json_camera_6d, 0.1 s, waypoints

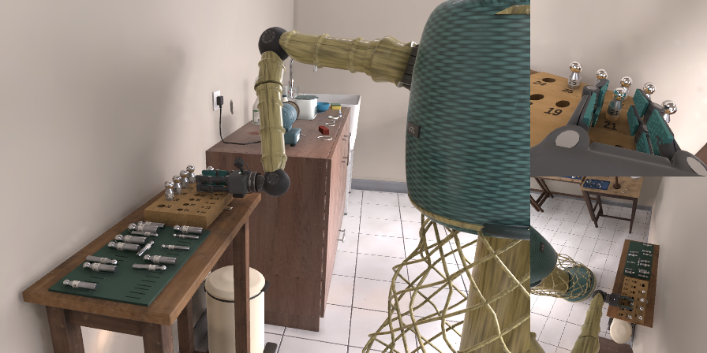R -191 13 1374, -97 -2 24, 24 -30 92, 43. Camera 510, 0 -95 -31
{"arm": {"position": [-0.191, 0.013, 1.374], "rotation": [-0.052, -0.952, -0.301, 0.237, -0.304, 0.923], "gripper": 0.043}}

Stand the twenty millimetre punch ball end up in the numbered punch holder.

{"arm": {"position": [-0.189, 0.013, 1.372], "rotation": [-0.048, -0.954, -0.296, 0.240, -0.298, 0.924], "gripper": 0.044}}
